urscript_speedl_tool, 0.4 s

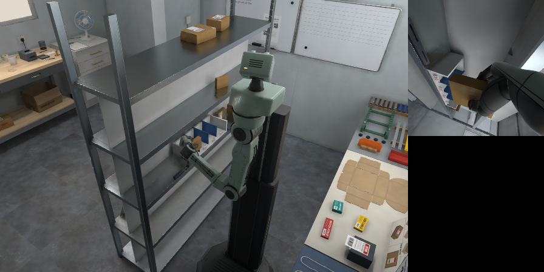R -59 1182 1553, 56 43 71, -78 0 62, 24, tips 20 34 148, 31 77 150, 8 77 150, -14 51 68. Base. Camera 1440, 0 58 81, 100 -1 0

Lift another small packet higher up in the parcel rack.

speedl(in_tool([-0.237, -0.043, -0.045, 0.52, -0.03, 0.24]), a=5)
rq_move(235)
set_thumb([0.000, 0.000, 0.000])
set_index([0.000, 0.000, 0.000])
set_middle([0.000, 0.000, 0.000])
set_ring([0.000, 0.000, 0.000])
set_base([0.000, 0.000, 0.000])
